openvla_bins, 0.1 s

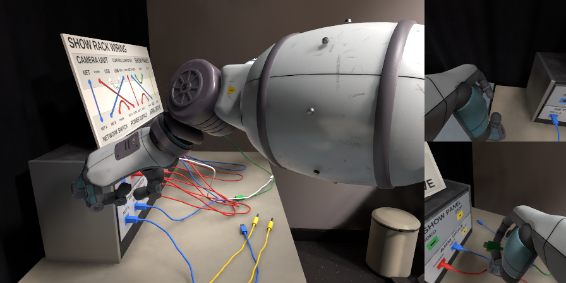R -30 -45 1211, -38 89 26, 8 -25 97, 5, tips 24 39 133, 29 74 137, 9 56 78. L -155 105 503, -15 73 66, 94 -10 32, 21, tips 24 -29 133, 25 -87 135, 8 -54 93. Base. Camera 1275, -1 -96 -26

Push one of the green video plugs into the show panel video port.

111 132 126 128 128 128 0 129 130 127 128 126 126 128 128 128 128 128 128 128 128 128 46 128 128 128 128 128 128 128 128 128 128 128 128
